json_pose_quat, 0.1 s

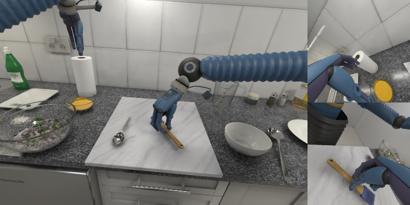R 529 -288 47, 0 -6 -100, -6 100 -6, 15, tips 14 26 144, 24 54 142, 7 56 142, -9 35 58. L 863 -28 284, 0 0 -100, -100 0 0, 116, tips 15 27 139, 23 -111 142, 6 -111 142, -10 -112 137. Camera 145 -42 400, 79 -38 -48, -41 -91 6
{"right": {"position": [0.529, -0.288, 0.047], "rotation": [0.001, -0.029, 0.999, -0.032], "gripper": 0.015, "thumb": [0.014, 0.026, 0.144], "index": [0.024, 0.054, 0.142], "middle": [0.007, 0.056, 0.142], "ring": [-0.009, 0.035, 0.058]}, "left": {"position": [0.863, -0.028, 0.284], "rotation": [0.000, 0.707, -0.707, -0.002], "gripper": 0.116, "thumb": [0.015, 0.027, 0.139], "index": [0.023, -0.111, 0.142], "middle": [0.006, -0.111, 0.142], "ring": [-0.010, -0.112, 0.137]}}

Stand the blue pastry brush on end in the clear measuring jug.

{"right": {"position": [0.529, -0.291, 0.062], "rotation": [0.004, 0.019, 0.999, -0.029], "gripper": 0.000, "thumb": [0.015, 0.038, 0.144], "index": [0.023, 0.050, 0.140], "middle": [0.006, 0.051, 0.140]}, "left": {"position": [0.862, -0.028, 0.284]}}
